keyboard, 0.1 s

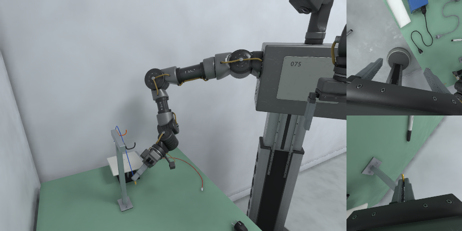R -152 548 687, -63 46 -63, 25 -64 -72, 4. L 405 232 483, 0 100 0, -95 0 30, 110. Base. Camera 696, 0 38 92, 100 0 0

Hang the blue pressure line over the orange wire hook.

R> x4
